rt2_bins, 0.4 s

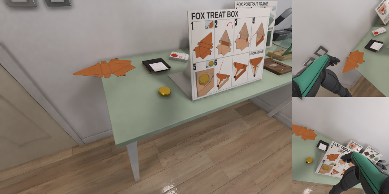R 464 -266 323, 0 0 -100, 100 0 0, 96, tips 15 -12 123, 21 106 124, 4 106 125, -13 107 122, -28 104 102. L 552 158 324, 0 0 -100, -100 0 0, 96, tips 15 12 123, 21 -106 124, 4 -106 125, -13 -107 122, -28 -104 102. Base. Camera 213 -9 317, 71 -8 -70, -8 -100 2

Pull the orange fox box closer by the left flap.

0 128 128 128 128 128 128 0 128 128 128 128 128 128 128 128 128 128 128 128 128 128 128 128 128 128 128 128 128 0 128 128 128 128 128 128 128 128 128 128 128 128 128 128 128 115 211 88
